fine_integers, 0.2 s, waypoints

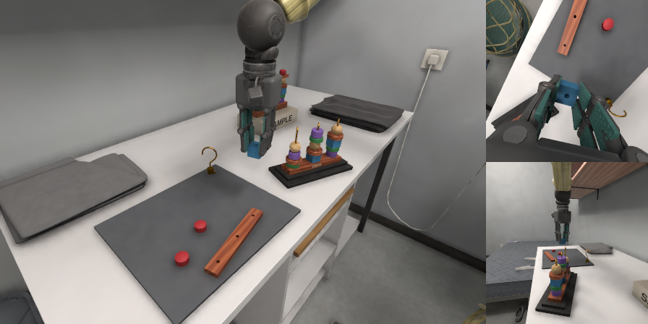R 684 -57 941, -1 1 -100, 100 8 -1, 29. Camera 457 412 1204, 41 -75 -52, -87 -49 1
68389,-5689,94095,-21209,-23032,4,2893

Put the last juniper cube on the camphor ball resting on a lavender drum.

67445,-8998,95169,-23073,-21225,105,1603
